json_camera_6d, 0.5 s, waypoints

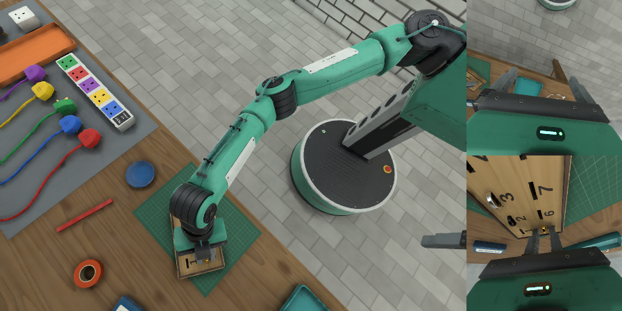R -70 257 562, 4 77 64, 97 -18 16, 22. L 397 184 383, -8 35 93, 83 54 -13, 110. Camera 660, 9 -36 -93
{"right": {"position": [-0.070, 0.257, 0.562], "rotation": [-0.234, -0.612, 0.756, 0.972, -0.175, 0.159], "gripper": 0.022}, "left": {"position": [0.397, 0.184, 0.383], "rotation": [0.550, -0.763, 0.340, 0.831, 0.540, -0.131], "gripper": 0.110}}

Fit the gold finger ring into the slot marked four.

{"right": {"position": [-0.068, 0.256, 0.561], "rotation": [-0.233, -0.612, 0.755, 0.972, -0.176, 0.157], "gripper": 0.000}, "left": {"position": [0.397, 0.184, 0.383], "rotation": [0.550, -0.763, 0.341, 0.831, 0.541, -0.130], "gripper": 0.110}}
